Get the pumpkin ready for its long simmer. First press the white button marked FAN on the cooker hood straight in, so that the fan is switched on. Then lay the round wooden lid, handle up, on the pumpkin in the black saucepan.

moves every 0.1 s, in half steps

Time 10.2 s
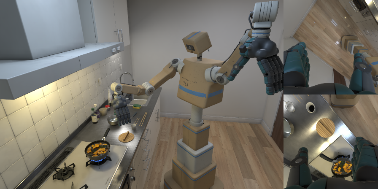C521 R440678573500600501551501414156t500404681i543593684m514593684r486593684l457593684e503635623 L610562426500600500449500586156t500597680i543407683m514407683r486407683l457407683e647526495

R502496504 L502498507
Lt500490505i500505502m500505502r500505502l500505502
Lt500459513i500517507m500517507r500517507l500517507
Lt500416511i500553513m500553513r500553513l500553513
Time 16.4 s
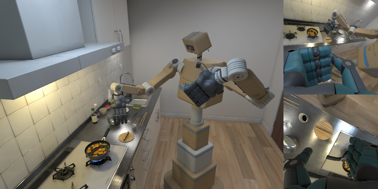C521 R440679573500600500513500401122t500423681i543570684m514570684r486570684l457570684e503636623 L552584466445556562553467578000t500500681i543491645m514491645r486491645l457491645e645596462

R505496504500536500500t500511500i500489500m500489500r500489500l500489500 L425454552494504523500
R505496504500536500500t500511500i500489500m500489500r500489500l500489500 L424454551494504523500
R503496503500536500500t500511500i500489500m500489500r500489500l500489500 L422456553495504522500
R502498504500534500500t500511500i500489500m500489500r500489500l500489500 L423456555495504522500
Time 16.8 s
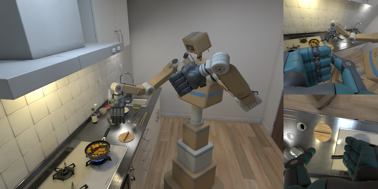C521 R440678573500600501485501401097t500434681i543557684m514557684r486557684l457557684e503636623 L535575476439549562561479577000t500500681i543491645m514491645r486491645l457491645e630599462

R502498504498534499500t500511500i500488500m500488500r500488500l500488500 L423456555494502523500
R503496505498536499500t500511500i500488500m500488500r500488500l500488500 L424458554494502523500
R503496505499536502500t500511500i500488500m500488500r500488500l500488500 L426458555495502522500
R503496503499536502500t500512500i500488500m500488500r500488500l500488500 L424456557495502522500
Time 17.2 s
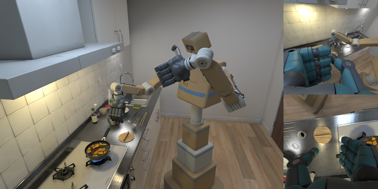C521 R440678573500600501459500409072t500446681i543543684m514543684r486543684l457543684e503636623 L517566487434542562565493575000t500500681i543491645m514491645r486491645l457491645e612601464

R503498503500536500500t500512500i500487500m500487500r500487500l500487500 L426454558495502522500
R503496503500536500500t500512500i500488500m500488500r500488500l500488500 L427454556495502522500
R505496504500536500500t500512500i500494500m500494500r500494500l500494500 L427456556495502522500
R503496505500536500500t500512500i500496500m500496500r500496500l500496500 L427456556496500523500
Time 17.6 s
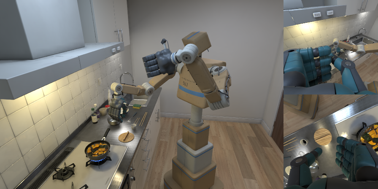C521 R440678573499600501435500424046t500458681i543529684m514529684r486529684l457529684e503636623 L501557499429534562568506573000t500500681i543491645m514491645r486491645l457491645e595600471

R502498504498536499500t500501500 L426456558496500523500
R502496504498534499500t500506498i500496499m500496499r500496499l500496499 L428458555495500522500
R502496504500534500500t500503500i500499500m500499500r500499500l500499500 L435462553495500519500
R503496503500534500500t500506500 L446470546496498517500
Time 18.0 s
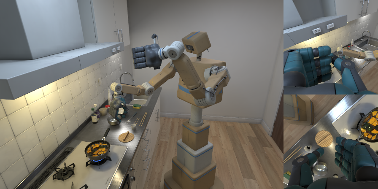C521 R439679573500600501417500444037t500464680i543527683m514527683r486527683l457527683e503636623 L485548511426525562567519572000t500500681i543491645m514491645r486491645l457491645e580599480

R506496502500530500500i500501500m500501500r500501500l500501500 L462478533497498513500
R506496502500524500500t500504499i500499499m500499499r500499499l500499499 L478484521498498509500
Rt500503500i500501500m500501500r500501500l500501500 L491492508
R504496501500504500500t500502500i500501500m500501500r500501500l500501500
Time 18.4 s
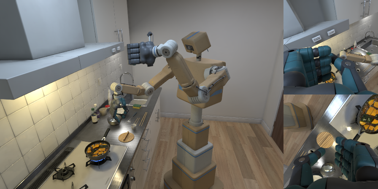C521 R440679573500600501409500459033t500468680i543527683m514527683r486527683l457527683e503636623 L478545516424521561565525572000t500500681i543491645m514491645r486491645l457491645e575598484

L504498498
hold
hold
hold
